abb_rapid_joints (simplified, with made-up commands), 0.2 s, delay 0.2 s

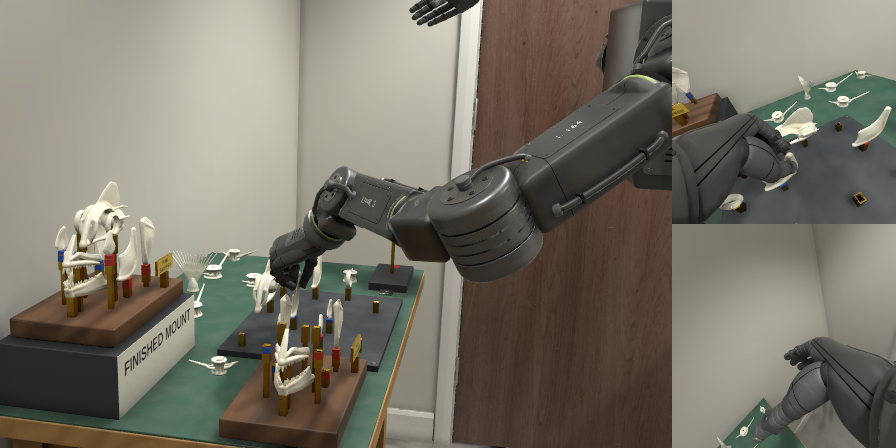R joints 43 132 -26 128 91 -37 119, 427 -405 497, 72 46 -52, 47 -88 -11, 81, tips 13 -10 103, 18 89 104, 3 90 105, -11 90 102, -24 88 86. L joints 52 31 -73 94 33 -50 77, 565 21 70, 0 -44 -90, -100 1 0, 1, tips 13 -32 105, 19 -45 106, 5 -46 105, -8 -34 53, -18 -33 48. Torso joints 765. Base. Camera 306 1133 424, 17 -96 -22, -98 -19 3
T_ROB_R: MoveAbsJ [42.7,131.8,-25.6,128.3,91.0,-36.8,118.7], v10, fine, tool0;
T_ROB_R: g_MoveTo 80.6;
T_ROB_R: Set_thumb [12.5,-10.4,103.3];
T_ROB_R: Set_index [17.8,89.0,104.3];
T_ROB_R: Set_middle [3.3,89.6,105.3];
T_ROB_R: Set_ring [-10.6,89.9,102.2];
T_ROB_R: Set_little [-23.6,87.9,85.8];
T_ROB_L: MoveAbsJ [52.2,31.2,-73.3,93.8,32.7,-49.9,76.8], v10, fine, tool0;
T_ROB_L: g_MoveTo 1.5;
T_ROB_L: Set_thumb [12.7,-31.5,104.7];
T_ROB_L: Set_index [19.4,-45.3,105.6];
T_ROB_L: Set_middle [5.5,-46.0,105.5];
T_ROB_L: Set_ring [-7.9,-33.6,52.9];
T_ROB_L: Set_little [-17.9,-32.7,48.0];
Set_torso [765.4];
Set_base [0.0,0.0,0.0];

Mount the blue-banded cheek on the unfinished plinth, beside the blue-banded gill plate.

T_ROB_R: MoveAbsJ [42.7,131.8,-25.8,128.4,90.7,-36.7,118.9], v10, fine, tool0;
T_ROB_L: MoveAbsJ [57.1,37.1,-71.4,101.7,39.7,-54.8,75.7], v200, fine, tool0;
T_ROB_L: g_MoveTo 0.0;
T_ROB_L: Set_thumb [13.0,-38.7,102.9];
T_ROB_L: Set_index [18.8,-42.1,104.7];
T_ROB_L: Set_middle [5.5,-41.1,103.7];
T_ROB_L: Set_ring [-8.0,-33.6,51.0];
T_ROB_L: Set_little [-16.9,-32.7,46.2];
Set_torso [766.4];
